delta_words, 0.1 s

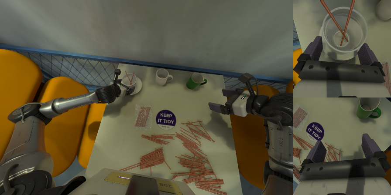R 328 413 151, -40 79 46, 77 1 64, 94. L -130 552 296, 38 67 63, 86 0 -51, 94. Camera 622, 0 93 36, 100 0 0

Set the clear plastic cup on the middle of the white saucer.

R right 0 L left 17 up 21 near 28
